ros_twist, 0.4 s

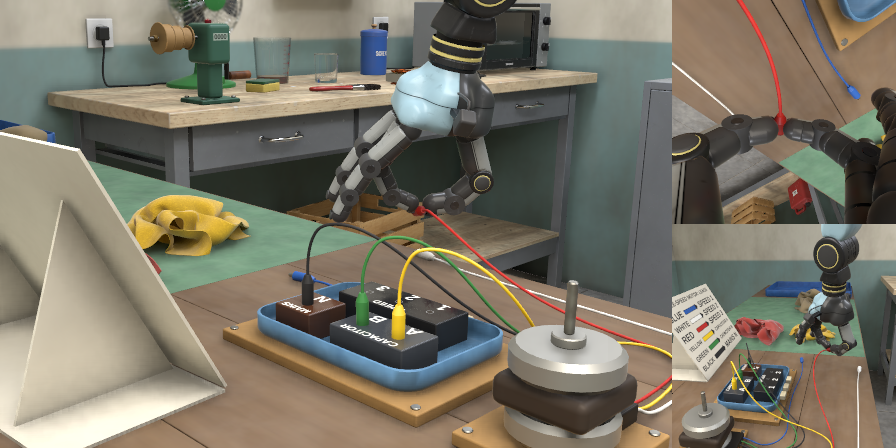R 660 -204 96, 10 -21 -97, 93 -33 17, 4, tips 0 -18 158, 30 95 176, 0 9 161, -30 95 176. Base. Camera 1174 658 333, -41 -88 -25, -91 42 1

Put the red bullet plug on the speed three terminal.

twist: {linear: {x: 0.037, y: 0.036, z: 0.055}, angular: {x: 0.45, y: -0.23, z: -0.12}}
gripper: {position: 0.000}
thumb: {thumb_x: 0.000, thumb_y: 0.000, thumb_z: -0.002}
index: {index_x: 0.000, index_y: 0.000, index_z: 0.000}
middle: {middle_x: 0.000, middle_y: -0.003, middle_z: -0.003}
ring: {ring_x: 0.000, ring_y: 0.000, ring_z: 0.000}
cmd_vel: {linear: {x: 0.000, y: 0.000}, angular: {z: 0.000}}
